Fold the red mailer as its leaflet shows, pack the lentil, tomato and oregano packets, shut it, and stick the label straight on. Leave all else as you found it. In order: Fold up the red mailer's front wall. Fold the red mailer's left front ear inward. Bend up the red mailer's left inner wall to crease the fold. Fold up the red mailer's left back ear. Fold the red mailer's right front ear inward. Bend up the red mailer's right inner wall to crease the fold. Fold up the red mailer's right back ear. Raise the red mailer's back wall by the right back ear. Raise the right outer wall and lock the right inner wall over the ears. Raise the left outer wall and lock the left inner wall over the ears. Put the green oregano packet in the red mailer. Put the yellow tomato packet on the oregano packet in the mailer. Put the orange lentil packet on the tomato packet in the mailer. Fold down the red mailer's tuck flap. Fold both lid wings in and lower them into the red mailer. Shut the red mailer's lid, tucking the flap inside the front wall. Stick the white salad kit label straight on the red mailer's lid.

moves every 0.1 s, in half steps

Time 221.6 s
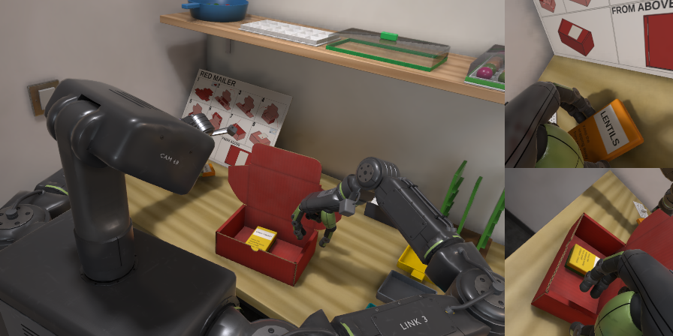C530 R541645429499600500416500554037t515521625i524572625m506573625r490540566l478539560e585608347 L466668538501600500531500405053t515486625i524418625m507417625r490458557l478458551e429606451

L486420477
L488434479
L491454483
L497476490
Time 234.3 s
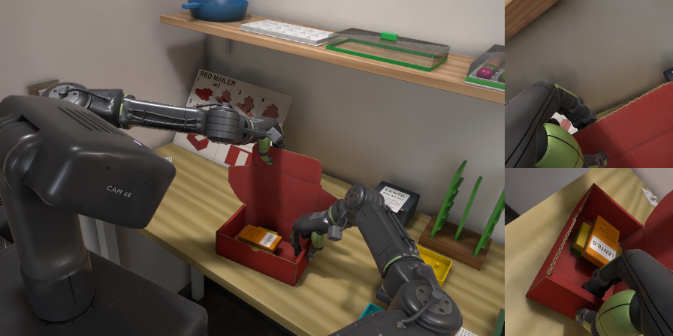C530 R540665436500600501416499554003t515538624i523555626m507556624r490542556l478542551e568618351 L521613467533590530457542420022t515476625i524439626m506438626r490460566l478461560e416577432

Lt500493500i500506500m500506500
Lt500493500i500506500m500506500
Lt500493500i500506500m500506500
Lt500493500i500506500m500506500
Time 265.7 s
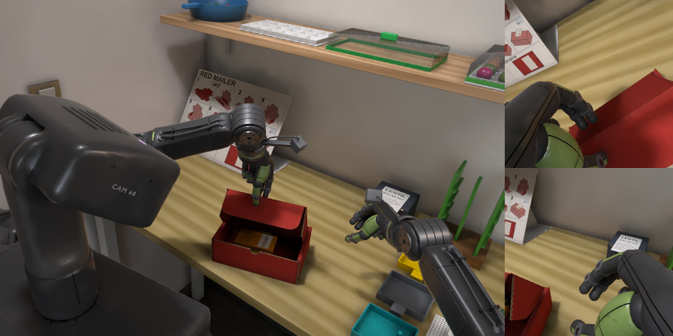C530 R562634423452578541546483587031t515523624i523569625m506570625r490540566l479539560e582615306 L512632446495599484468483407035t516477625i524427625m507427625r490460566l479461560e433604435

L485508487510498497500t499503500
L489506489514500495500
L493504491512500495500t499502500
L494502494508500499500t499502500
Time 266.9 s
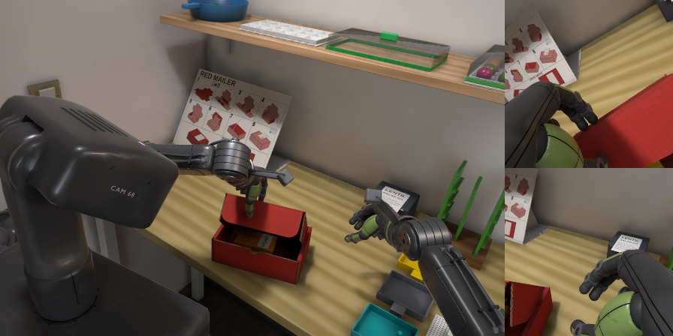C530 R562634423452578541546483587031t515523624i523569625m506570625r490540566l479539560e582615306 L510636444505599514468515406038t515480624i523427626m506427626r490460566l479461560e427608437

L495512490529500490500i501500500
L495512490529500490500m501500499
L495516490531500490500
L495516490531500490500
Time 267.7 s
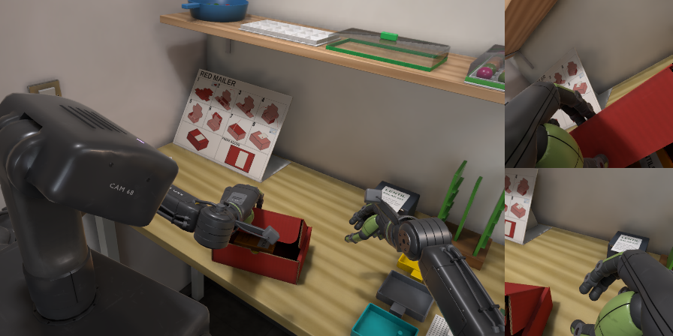C530 R562634423452578541546483587031t515523624i523569625m506570625r490540566l479539560e582614306 L509642441519581555474558423038t515479624i524427626m507426625r490460566l479461560e427612436

L495520490529500490500
L495520490529500490500i499501499
L495520490529500492500e521512494
L495522490525500492500e523512492
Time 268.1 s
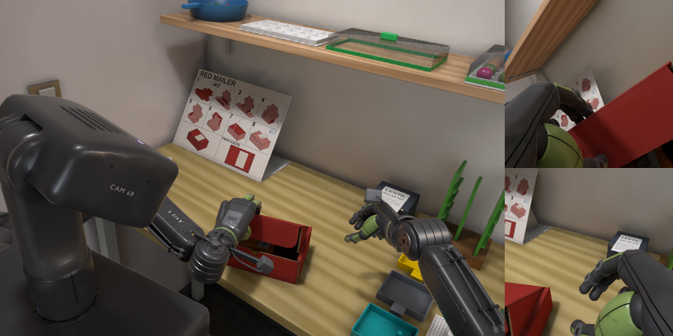C530 R562634423452578541546483587031t515523624i523569625m506570625r490540566l479539560e582615306 L508646440524567570478574437038t515479624i523426625m506426625r490460566l479461560e430616435

L495520490516500495500
L495520490i500501500
L495516490494500502500m500502500
L495510492484500505500i500502500
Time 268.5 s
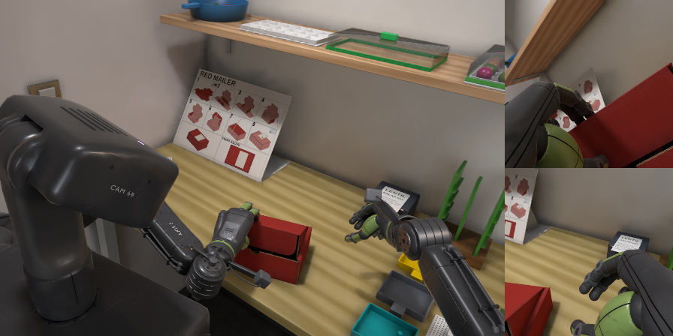C530 R562634423452578541546483587031t515523624i523569625m506570625r490540566l479539560e582615306 L507649438525566571479575438040t515481625i523426625m506426625r490460566l479461560e432619434

L494506494475500508500m501502500
L494504494471500510500t501497500i500500501
L496502494471500510500t501492499i500502500m500503499r500500499l500500499
L496502496471500508500t501491499m500504499r500500497l500500497e490496503
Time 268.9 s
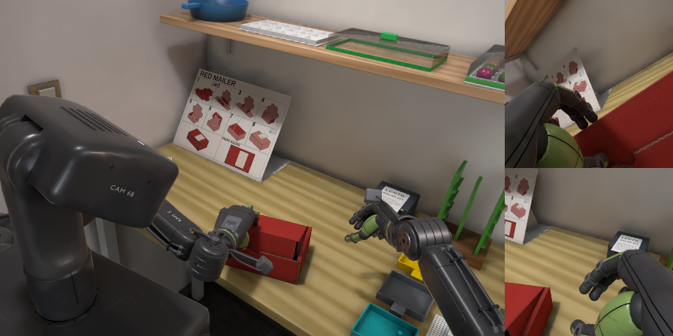C530 R562634423452578541546483587031t515523624i523569625m506570625r490540566l479539560e582615306 L507651436519580556474559424035t515476624i524426626m506426625r490460565l479461559e429619435

L496502496469500510500t500501500i500502500m500501500r500500501l500501500
L496502496469500510500r500500501l500500501
L496504496471500510500
L496504498471500508500
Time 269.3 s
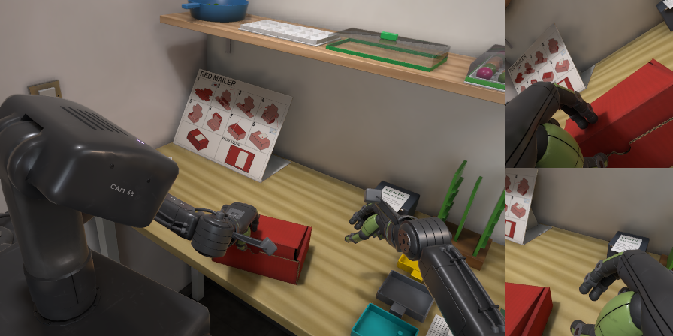C530 R562634423452578541546483587031t515523624i523569625m506570625r490540566l479539560e582615306 L506652434513592537470539413038t515478624i524427626m507425626r490460566l479461559e427619436

L498506498471500508500m499502499
L496510498471500510500t500501500m499503499e496496502
L496514498475500508500
L496516500479500506500m500504500
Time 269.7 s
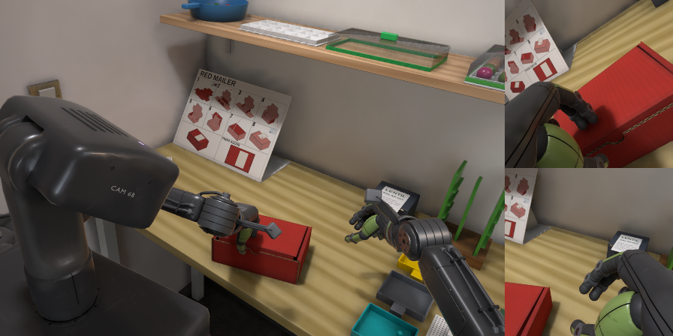C530 R562634423452578541546483587031t515523624i523569625m506570625r490540566l479539560e582615306 L506655433506598518468519407038t515479624i524427626m506426625r490460566l479461560e426619436

L496516500486500505500
L496512498492500503500i500501499
hold
L498502500
hold
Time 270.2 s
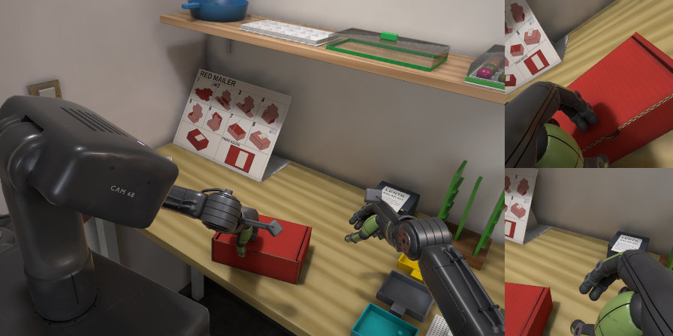C530 R562634423452578541546483587031t515523624i523569625m506570625r490540566l479539560e582615306 L506657433504599513468514406036t515479624i524428625m506428625r490460566l479461560e426620436

hold
L496502498i500499501m501500500
L496504498
L498506498m501499500
L498508500m500499500
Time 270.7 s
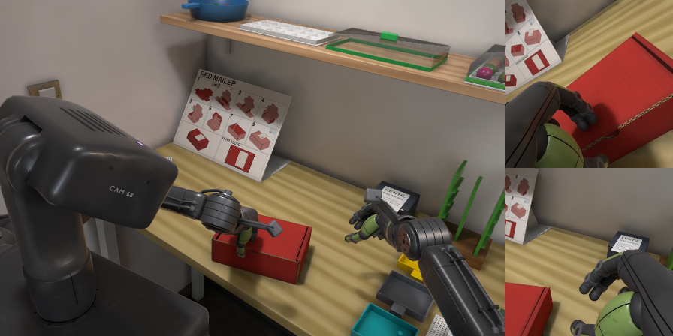C530 R562634423452578541546483587031t515523624i523569625m506570625r490540566l479539560e582615306 L506657433505599514468514406037t515479624i523427625m507428625r490460566l479461560e426621436

hold
hold
R498494500e500490500 L498502500e500498500
R498480500e500476500 L498490500i501500500e500486500
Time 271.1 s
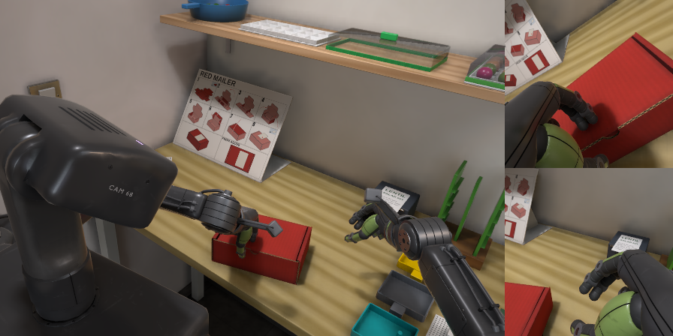C530 R562633423452578541546483587031t515523624i523569625m506570625r490540566l479539560e582614306 L506657433504599513468514406037t515479624i523427626m507427625r490460566l479461560e426620436

R498462500e500466500 L498470500e500470500
R496454498e500460500 L498454500e500460500
R494458498e500458500 L496456498e500458500
R496470498e500468500 L496470498e500470500
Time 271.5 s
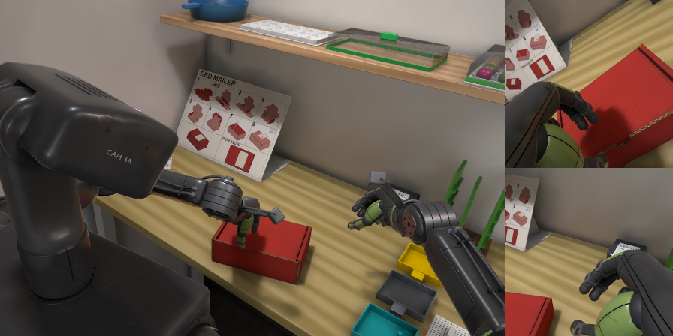C530 R562624423452578541546483587031t515523624i523569625m506570625r490540566l479539560e582606306 L506649433504599513468514406037t515479624i524427625m507427625r490460566l479461560e426613436

Le500486500
hold
hold
hold
hold
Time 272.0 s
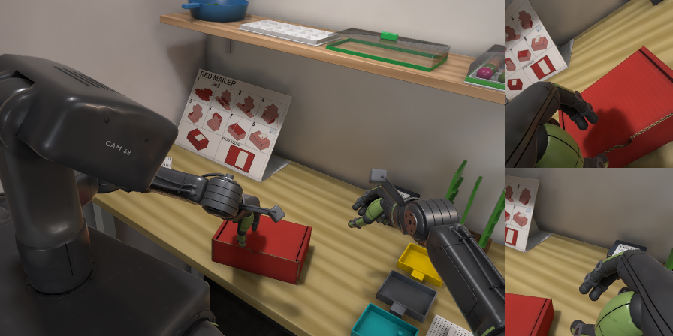C530 R562624423452578541546483587031t515523624i523569625m506570625r490540566l479539560e582604306 L506648433504599513468514406037t515479624i524427625m507427625r490460566l479461560e426611436

Ri500501500
Rt500495501i500508502m500495497
Rt500483502i497520502m499482483
Rt500472500i496529500m499476466
Rt501470498i495527497m500481458
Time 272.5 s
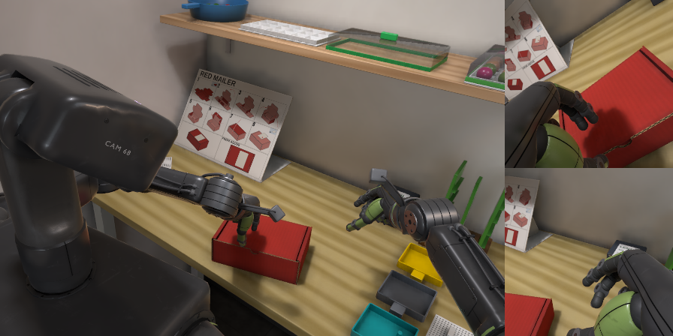C530 R562624423452578541546483587047t515509626i521588627m505552608r490540566l479539560e582604306 L506648433504599513468514406037t515479624i524427625m507427625r490460566l479461560e426611436

Ri494517496m501491470
Rm501499484
Rt500497499m501500493
hold
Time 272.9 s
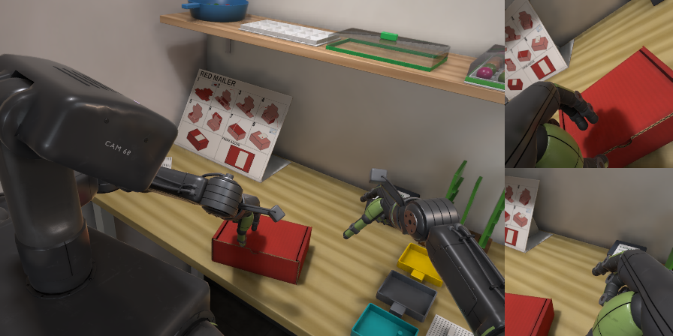C530 R562624423452578541546483587071t516489623i516605624m506544578r490540566l479539560e582604306 L506648433504599513468514406037t515479624i524427625m507427625r490460566l479461560e426611436

hold
B502500500
B510498500
B522496500
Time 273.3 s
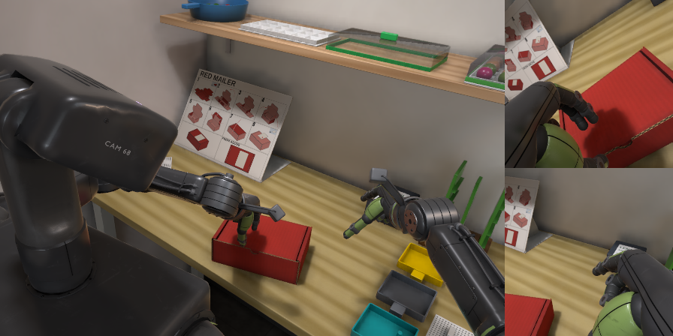C530 R562623423453578541546482587072t515488623i515605623m506544575r490540566l479539560e583604307 L506648434504599513468514406037t515479624i524427625m507427625r490460566l479461560e427611437

B532494500
B534493500
B528494500
B515497500
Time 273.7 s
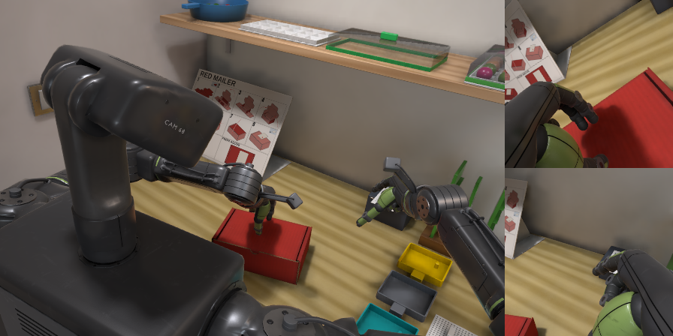C530 R573625436452578541547483587072t515488623i515605623m506544575r490540566l479539560e592604318 L517649446504599513468513406037t515479624i524427625m507427625r490460566l479461560e435611447

hold
hold
hold
hold
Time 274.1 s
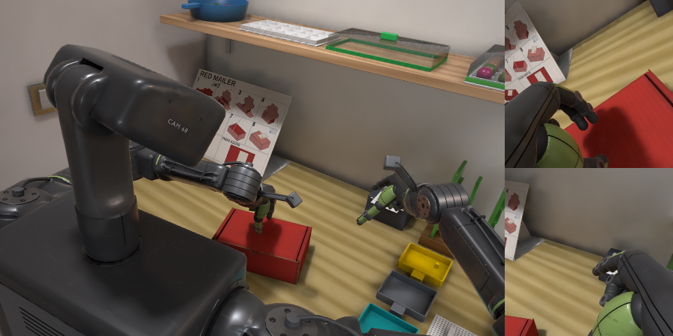C530 R571623433453578541546482587072t515488623i515605623m506544575r490540566l479539560e592604317 L515647444505599514468514406037t515479624i524427625m507427625r490460566l479461560e435611448

hold
L503504508
hold
hold
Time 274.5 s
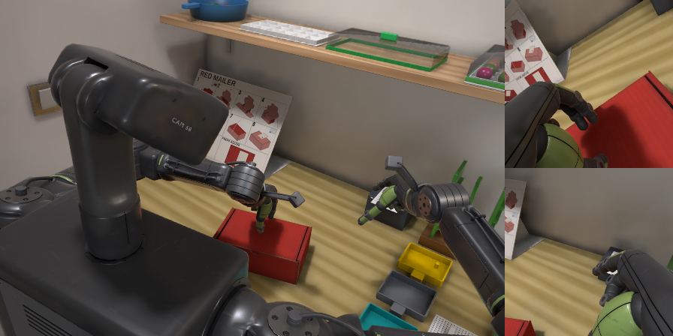C530 R572624436452578541546483587072t515488623i515605623m506544575r490540566l479539560e592604318 L516649446504599513468513406037t515479624i524427625m507427625r490460566l479461560e436611448

hold
hold
hold
R498500502
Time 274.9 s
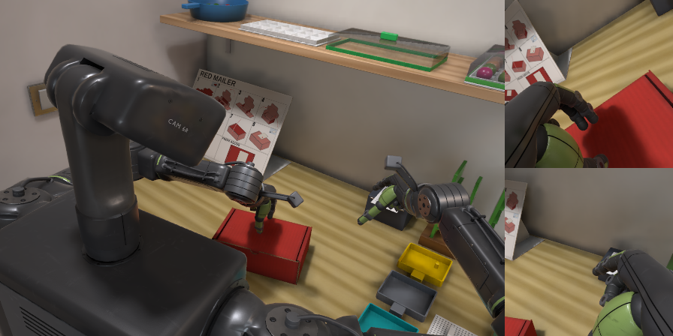C530 R572624435452578541546483587072t515488623i515605623m506544575r490540566l479539560e592604318 L516648445504599513468514406037t515479624i524427625m507427625r490460566l479461560e436611448

hold
hold
hold
hold
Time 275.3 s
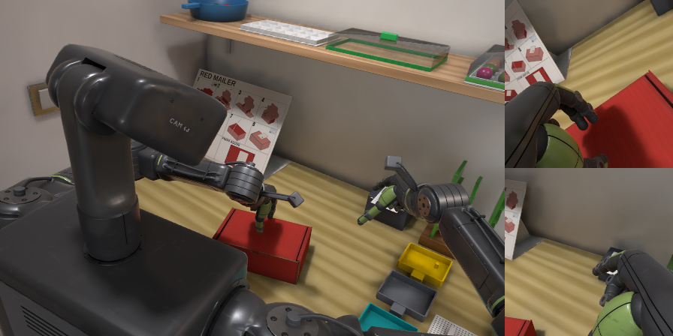C530 R572624435452578541546483587072t515488623i515605623m506544575r490540566l479539560e592604318 L516648445504599513468514406037t515479624i524427625m507427625r490460566l479461560e436611448

hold
hold
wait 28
R501504508502506494500t500504501i500496501 L496496502500506500500t500498500i500503500m500502500
R509510519507514487500t500517501i500481502 L492494505500512500500t500495500i499503500
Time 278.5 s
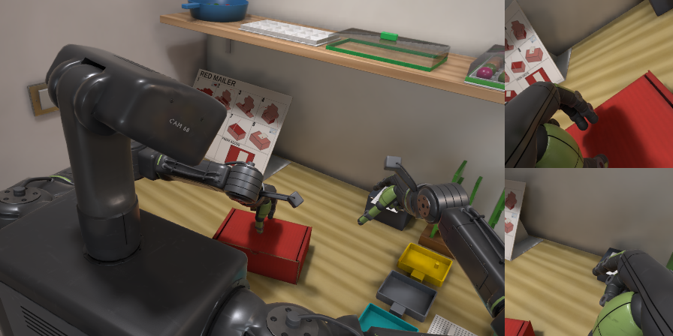C530 R572624436454578542548481586071t515489623i515605624m506544575r490540566l479539560e592604318 L516648446504599513466514407037t515479624i524428625m507428625r490460566l479461560e435611448

R515520533512522477500 L487492509498520502500t501481496i499509498m499508498r500500498l500500498
R519526546514530471500t500513500i500485500 L485490511498526502500t500494499i499504500m500503500r499500500l501500500
R522530550517534467500t500512500i500488500 L485490513498530502500t500502500i500501500r500500501
R524530552521536464500t500515500i500488500 L483490515498532502500i500497501r500500501l500500501
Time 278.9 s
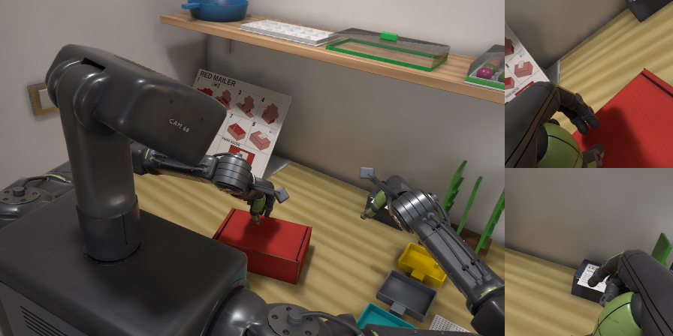C530 R578630445480580556558463573042t515507624i515584625m506544575r490540566l479539560e592609325 L514647448505599511450512414022t515470623i523433625m506432625r490460566l479461559e427610450

R526532554521536462500t500514500i500489500 L483488515498534504500
R526532556521538462500t500509499i501492499m500500499l500500499 L485488515498534504500
R528534558521540462500t500499500i500498500l501500500 L485490515498536504500
R528536558521538464500t500501500i500499500e454564581 L483490515498536502500e454488500
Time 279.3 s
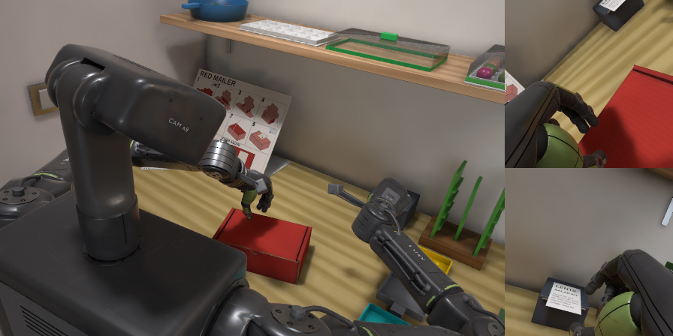C530 R586638458519571568561437548024t515520624i516573625m506544574r490540566l479539559e586623339 L511645451504600508429509430028t515475624i523431625m507432625r490460566l478461559e417608451

R522536548519532467500t500509499i500490499m500500499l500501500e455552569 L483488515498536502500e456486499
R517538535516524473500t500501500i500499500m500500501 L483488513498536504500
R512540523515514483500t500510499i501491499m500500499l500500499 L483488513498536504500
R507540513513504489500t500497501i500505501m500500501l500499500 L485488513498536502500
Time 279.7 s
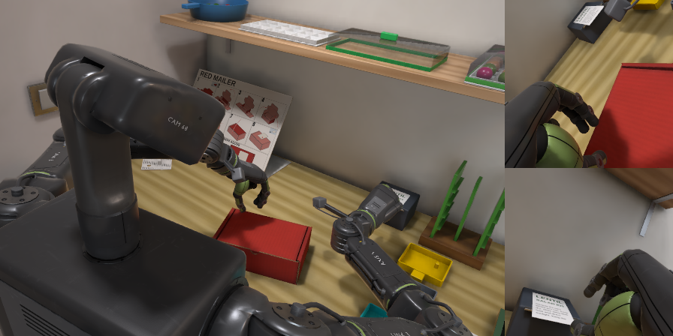C530 R591646467543557570555422529018t515523624i516569625m506544574r490540566l479539559e578633351 L508643455504600506413506452029t515475624i523431625m507432625r490460566l478461559e408605451

R506540506511500493500i499504501 L485488513498536502500
R506540504508500495500l500500501 L485490513498536504500
R506534504508500495500 L485490513498536504500
R504528504508500495500 L487488513498536504500
